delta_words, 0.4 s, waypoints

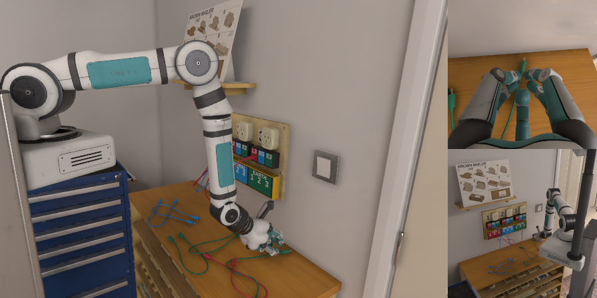R 173 546 812, 65 67 35, -20 60 -77, 21, tips 0 -18 147, 18 -6 147, 9 13 147, 12 -17 93, -15 -5 147. Camera 593, 0 26 97, 100 -2 0

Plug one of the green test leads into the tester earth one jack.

R right 24 down 14 away 16 tipaway 1 ccw 1 open 1t500500500i500500500m500500500r500500500l500500500
